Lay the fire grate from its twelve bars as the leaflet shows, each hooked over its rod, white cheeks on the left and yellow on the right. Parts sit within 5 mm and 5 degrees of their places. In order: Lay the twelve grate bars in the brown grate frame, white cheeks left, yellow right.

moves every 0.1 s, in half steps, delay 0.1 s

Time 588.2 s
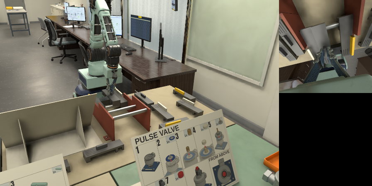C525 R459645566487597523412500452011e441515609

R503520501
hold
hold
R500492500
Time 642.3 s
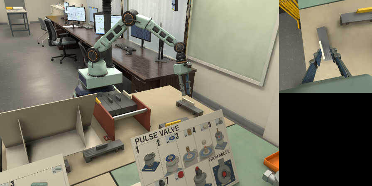C525 R579647569518595473419499442034e491540610

R512516497
hold
hold
hold
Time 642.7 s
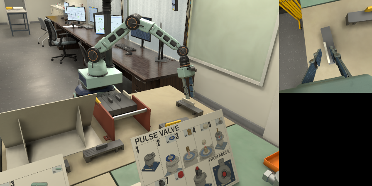C525 R584651569519594472419499441034e495544610

R501514493
R506530489498500501500
R509540485
R509538490
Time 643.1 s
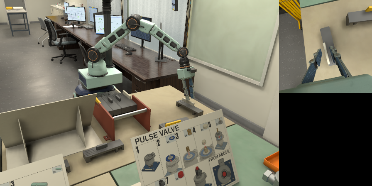C525 R584654567519594472419499441034e496546609

R505528491
R502516495
hold
hold
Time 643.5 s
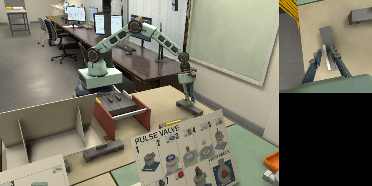C525 R585660566519594472419499441034e499550608

hold
R500500500500500500466
hold
hold
hold
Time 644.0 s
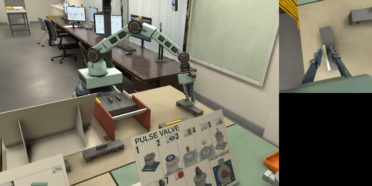C525 R585660566519594472419499441027e499550608

hold
R500500500
R497490499
R497472497
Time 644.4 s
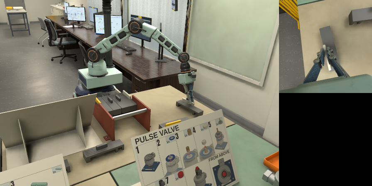C525 R586660566519594472419499441009e499550608

R484448492
R467420483499502498500
R444406475497502499500
R431416468496504502500
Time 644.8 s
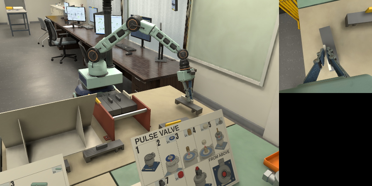C525 R582653564519594473419500442010e494544607

R423432465
R419442462498504501500
R419446460498504501500
R417450461
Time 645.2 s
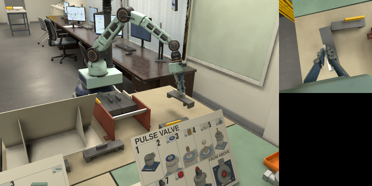C525 R566639556519594472417500444010e480532607

R415454461497504503500
R415456461
R414456460496504502500
R413456458498504501500
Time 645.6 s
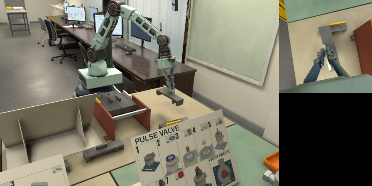C525 R547630548517594471416499446010e467524607

R413458458499504503500
R414460460497504503500
R412462458497504503500
R410466459496504502500
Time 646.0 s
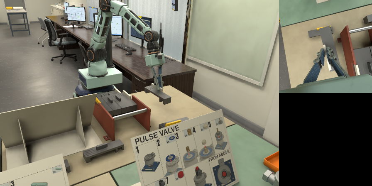C525 R529623538516594471415498448010e455518609

R412474458496504502500
R411480457499504503500
R419490462499504503500
R431502468
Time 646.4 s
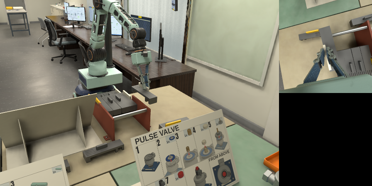C525 R509619529515594471414498450010e446516611

R454512482
R478518494499502503500
R496514502
R502502504
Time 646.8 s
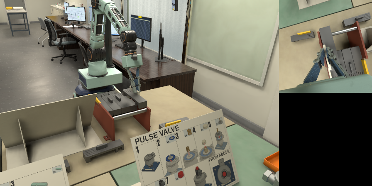C525 R498623524515594470413498451010e444516610

hold
hold
hold
R499490503496500502500
